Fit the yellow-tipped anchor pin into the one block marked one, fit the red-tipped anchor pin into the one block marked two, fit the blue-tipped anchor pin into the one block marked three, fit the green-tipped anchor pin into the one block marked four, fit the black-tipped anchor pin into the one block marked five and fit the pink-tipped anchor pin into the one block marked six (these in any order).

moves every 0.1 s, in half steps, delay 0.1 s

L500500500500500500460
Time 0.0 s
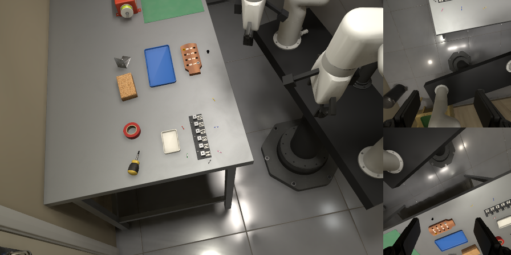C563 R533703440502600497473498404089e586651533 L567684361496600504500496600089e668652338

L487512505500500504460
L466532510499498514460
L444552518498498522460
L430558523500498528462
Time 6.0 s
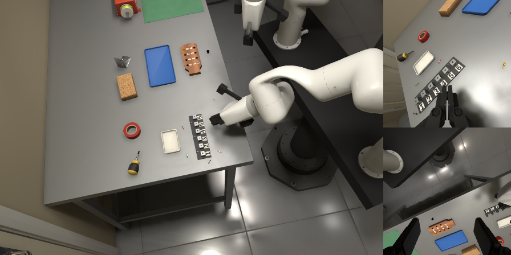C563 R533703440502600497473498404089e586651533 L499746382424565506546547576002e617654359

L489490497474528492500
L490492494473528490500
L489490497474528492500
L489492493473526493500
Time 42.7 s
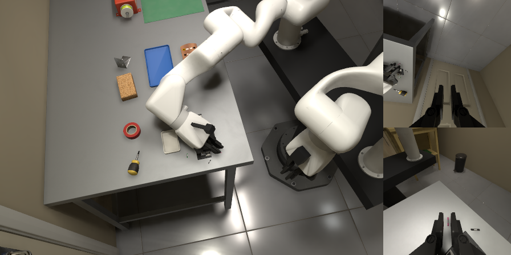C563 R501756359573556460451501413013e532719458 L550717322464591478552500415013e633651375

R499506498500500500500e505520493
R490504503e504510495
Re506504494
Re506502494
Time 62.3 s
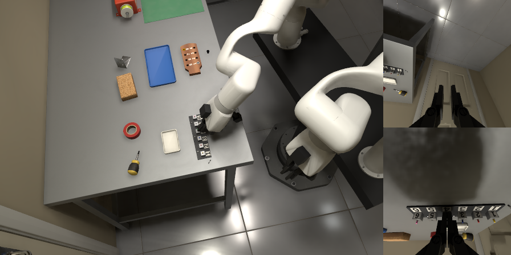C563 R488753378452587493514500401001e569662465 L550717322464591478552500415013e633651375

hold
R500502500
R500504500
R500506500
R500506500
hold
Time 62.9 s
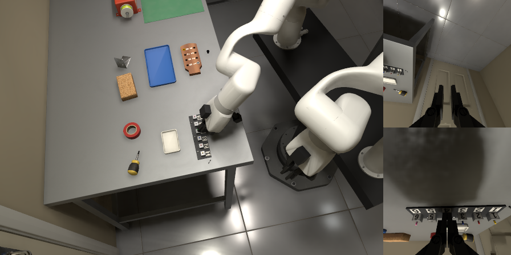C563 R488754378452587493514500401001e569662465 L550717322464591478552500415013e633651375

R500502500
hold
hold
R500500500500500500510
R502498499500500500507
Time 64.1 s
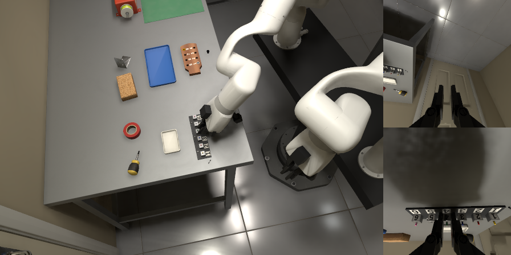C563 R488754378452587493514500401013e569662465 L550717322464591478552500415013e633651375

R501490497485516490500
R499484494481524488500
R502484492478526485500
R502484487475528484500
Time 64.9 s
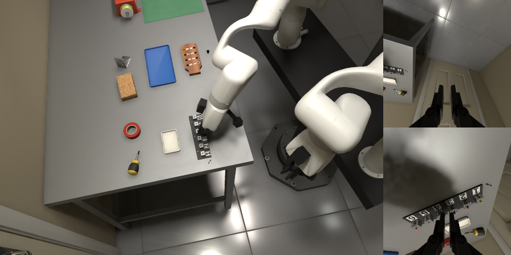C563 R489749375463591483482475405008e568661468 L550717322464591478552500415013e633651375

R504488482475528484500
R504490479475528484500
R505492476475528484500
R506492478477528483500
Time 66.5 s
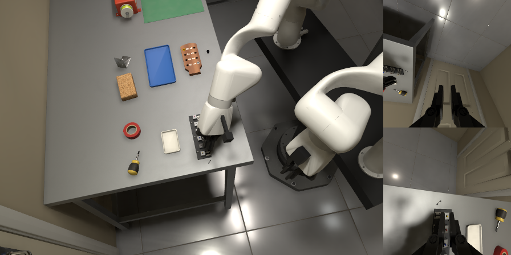C563 R494744356474579445412457480008e565663466 L550717322464591478552500415013e633651375

R502510483478530485500
R508508482475528484500
R504510484475528484500
R500514491476528486500
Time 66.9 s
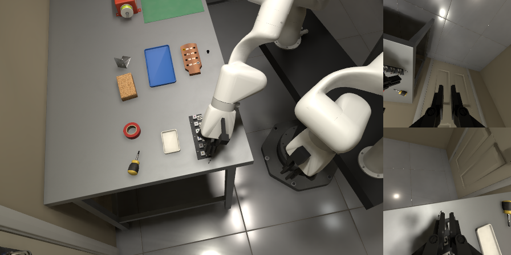C563 R495746352471573438406466505008e564664465 L550717322464591478552500415013e633651375

R504512486476528486500
R503516489475528484500
R498518492475530484500
R497520495476530486500
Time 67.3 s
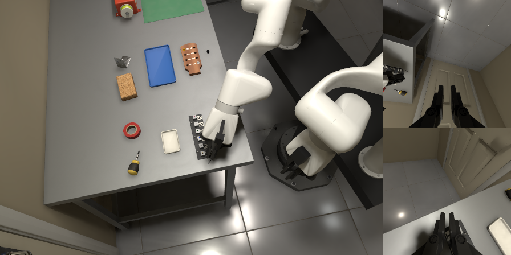C563 R495749350465565432406480529008e559668464 L550717322464591478552500415013e633651375

R503518494476526486500
R499516498479524487500
R494512501483518491500
R502506496490510494500
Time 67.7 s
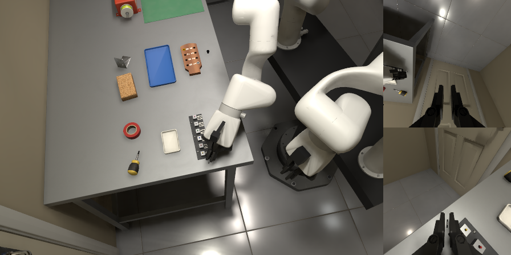C563 R494752350458558430413496549008e551673463 L550717322464591478552500415013e633651375

hold
hold
hold
hold
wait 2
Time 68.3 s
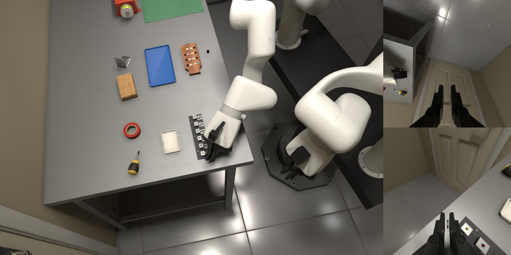C563 R495753350456556430415500553008e549675463 L550717322464591478552500415013e633651375

R498508501
R498514501
R498516501
R500506500
R502504499
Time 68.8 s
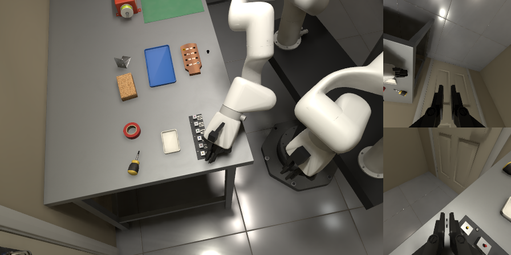C563 R494755350456556430415500553008e547676463 L550717322464591478552500415013e633651375

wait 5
R502502499
hold
hold
R502502499500500500495
hold
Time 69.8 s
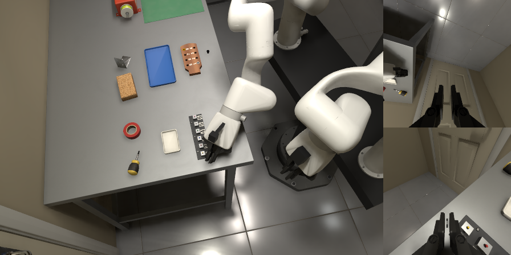C563 R495756350456556430415500553008e547677463 L550717322464591478552500415013e633651375

R500502500500500500494
hold
hold
hold
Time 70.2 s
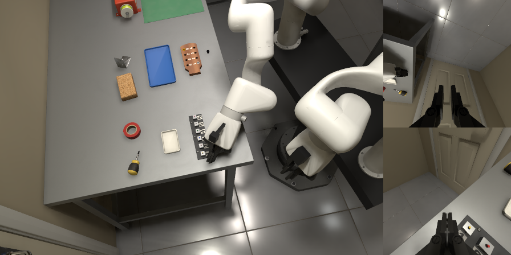C563 R495756350456556429415500553002e547677463 L550717322464591478552500415013e633651375

R498496501507492505500
R498488501517484509500
R498478501521478513500
R501470502523474517500
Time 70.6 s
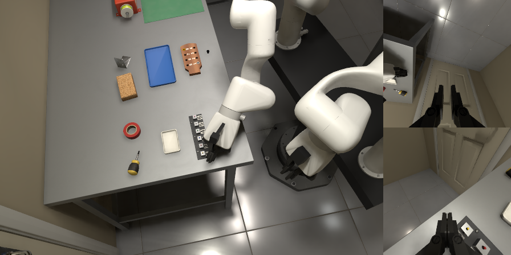C563 R495755350459559430412493546001e549675463 L550717322464591478552500415013e633651375

R501472506525474516500
R500476509527474515500
R500476512527474515500
R497478515526474517500
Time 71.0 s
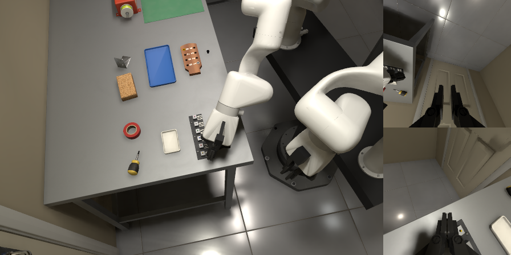C563 R495750351465567434406476526001e560668462 L550717322464591478552500415013e633651375

R495484519526472517500
R496488521527472515500
R494486522527472515500
R497486523525472516500
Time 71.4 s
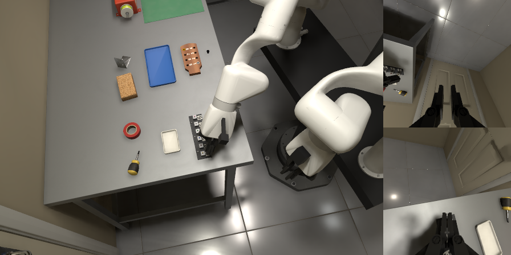C563 R494746355468574441407463502001e567664463 L550717322464591478552500415013e633651375

R495490524525472516500
R494490526525474516500
R494494526527474515500
R497496527527472515500
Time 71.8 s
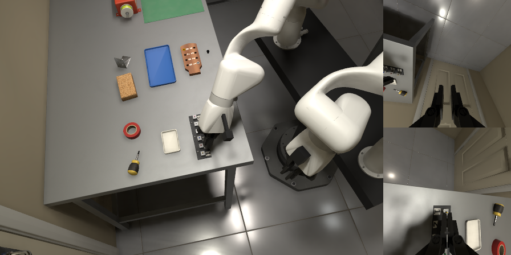C563 R493744360470581449414454477001e569662466 L550717322464591478552500415013e633651375

R493494527526472517500
R492494530525472516500
R495500528525472516500
R492500530525474516500
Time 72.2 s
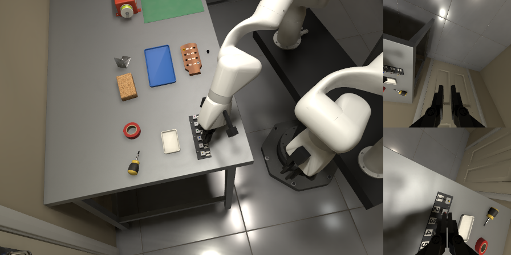C563 R492743365470586458427451452001e570660468 L550717322464591478552500415013e633651375

R493500532528474516500
R494500531527474515500
R495504528525472516500e510496501
R492504530525472516500
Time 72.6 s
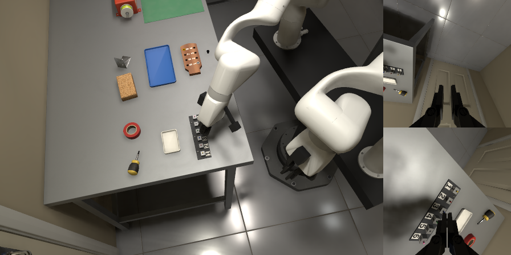C563 R490743372467589468444454431001e571659470 L550717322464591478552500415013e633651375

R495504528526472517500
R493504527526474517500
R496508525528474516500
R495508524527474515500
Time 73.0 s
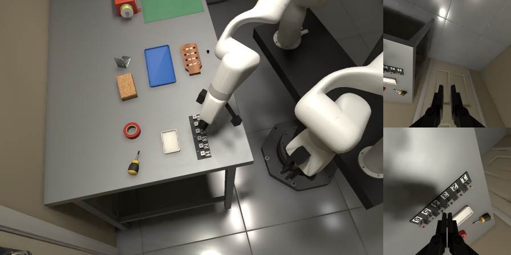C563 R489745377462589477464463414001e572658470 L550717322464591478552500415013e633651375

R494506522525474516500
R494508522525472516500
R497510520526472517500
R496510518526474517500
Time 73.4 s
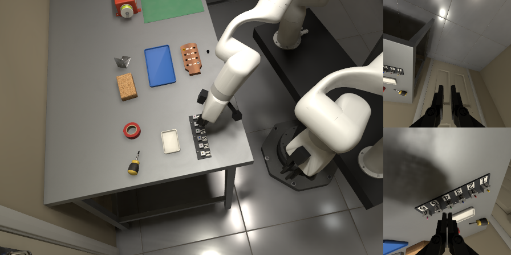C563 R488746382455588485486477404001e573658470 L550717322464591478552500415013e633651375

R498510513526474517500
R500512512525474516500
R499510507521476513500
R497508506518482511500
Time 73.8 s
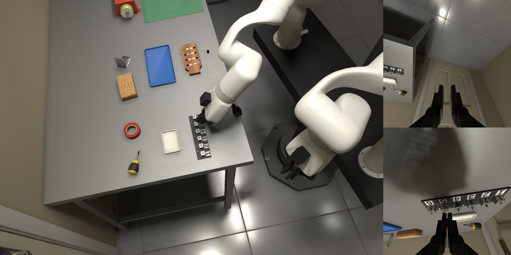C563 R488748385447584491506494400001e575658470 L550717322464591478552500415013e633651375

hold
hold
hold
R500500500500500500500
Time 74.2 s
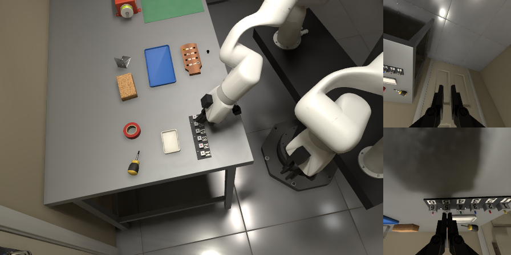C563 R487749385445583493512500401001e575658469 L550717322464591478552500415013e633651375

hold
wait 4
R498498501
hold
hold
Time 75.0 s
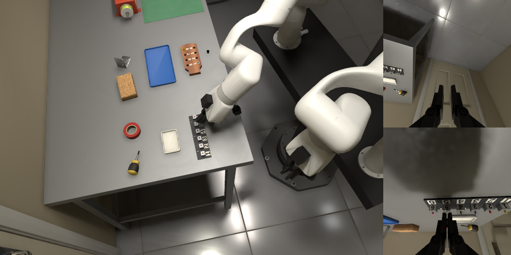C563 R487749385445583493512500401001e575658469 L550717322464591478552500415013e633651375

hold
R500506500
R500514500501500497500
R501518502
R500512500
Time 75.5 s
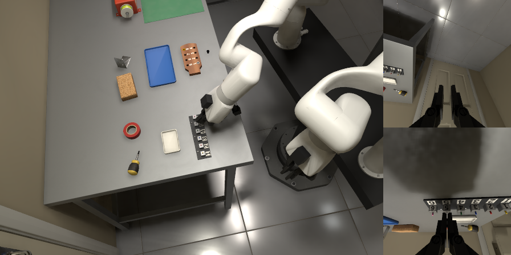C563 R487750385445583493512500401001e575659468 L550717322464591478552500415013e633651375

hold
R500504500
hold
hold
R500502500
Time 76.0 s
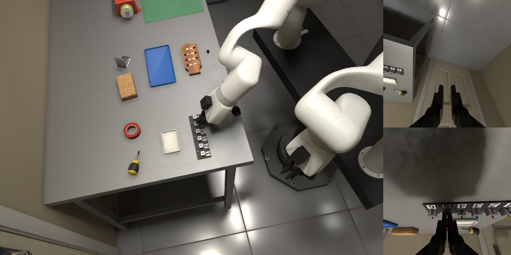C563 R487752386446584493512500401001e574659468 L550717322464591478552500415013e633651375

R500504500
R500506500
R498506501
hold
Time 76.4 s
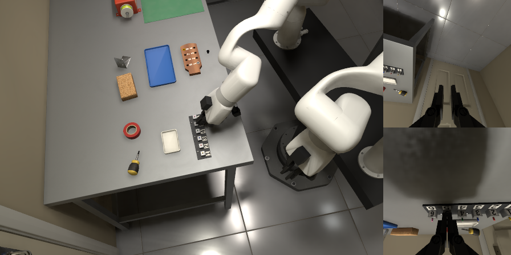C563 R487752386446584493512500401001e574659468 L550717322464591478552500415013e633651375

hold
hold
R500504500
R500506500
R500508500
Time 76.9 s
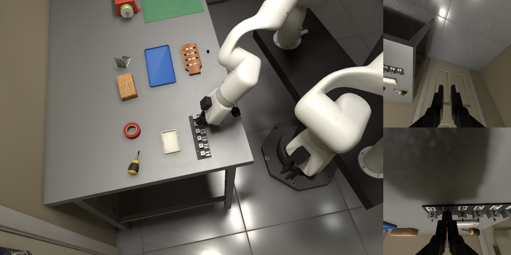C563 R487753386445584493512500401002e574660467 L550717322464591478552500415013e633651375

R500506500
hold
hold
hold
R500498500500500500510
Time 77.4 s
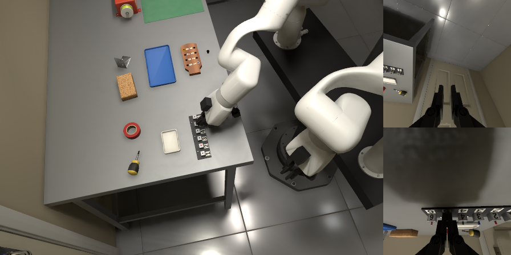C563 R487754385446584493512500401002e574660467 L550717322464591478552500415013e633651375

R502498499500500500507
R502498499
hold
hold
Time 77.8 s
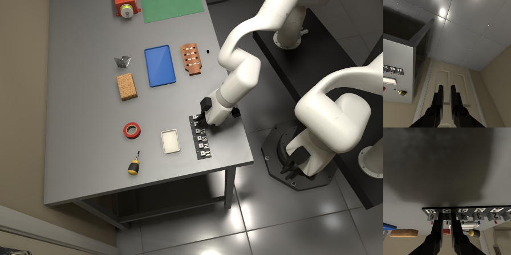C563 R487754386446584493512500401013e574660467 L550717322464591478552500415013e633651375

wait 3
R501476506501500497500
R503450517501500495500
R504428532501500493500
R511434551501500490500
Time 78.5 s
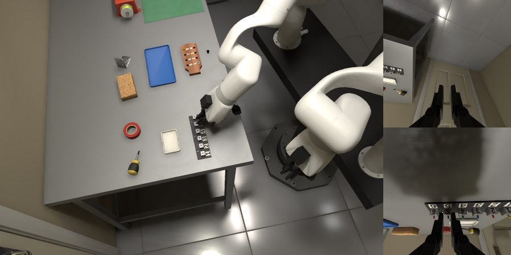C563 R487749387447584493512500401013e574658470 L550717322464591478552500415013e633651375

R513436564501500490500
R515438567501500490500
R517442571503500489500
R515444572501502490500
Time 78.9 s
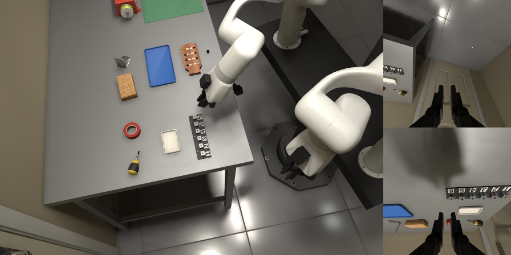C563 R490735398452588494513500401013e577651485 L550717322464591478552500415013e633651375

R513450559502502492500
R510462545502500492500
R505478525
hold
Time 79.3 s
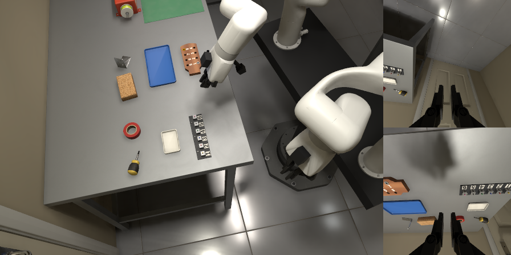C563 R493725410457590494513500401013e579648498 L550717322464591478552500415013e633651375

hold
hold
R500498500
hold
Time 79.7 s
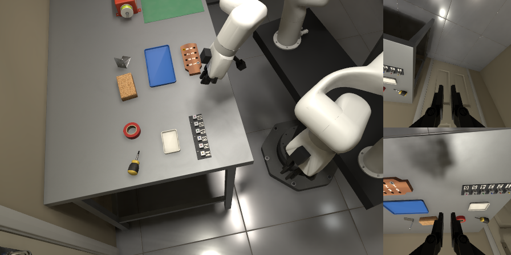C563 R493724412458591495513500401013e580648499 L550717323464591478552500415013e633652375

hold
hold
hold
hold
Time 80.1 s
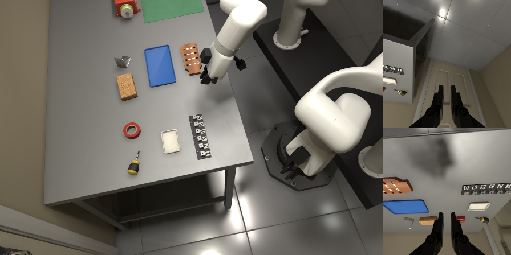C563 R493724412458591495513500401013e580648499 L550717322464591478552500415013e633652375

hold
hold
hold
hold
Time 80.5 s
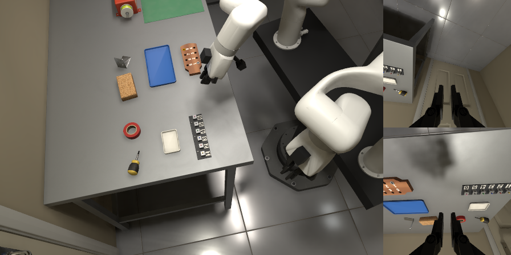C563 R493724412458591495512500401013e580648499 L550717322464591478552500415013e633652375

done
